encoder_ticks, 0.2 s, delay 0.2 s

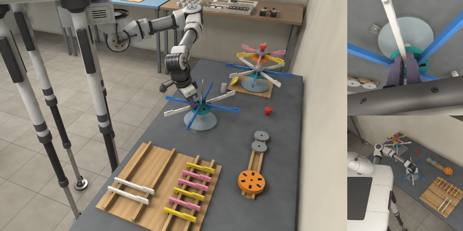R joints -4 100 94 129 99 93 48, 497 -314 901, 33 4 -94, -11 99 0, 7. Torso joints 627. Base. Camera 187 -1162 1538, 21 76 -61, 96 -27 -1
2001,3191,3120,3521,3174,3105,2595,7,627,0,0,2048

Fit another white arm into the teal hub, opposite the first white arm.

2008,3186,3137,3522,3191,3100,2587,0,626,0,0,2048
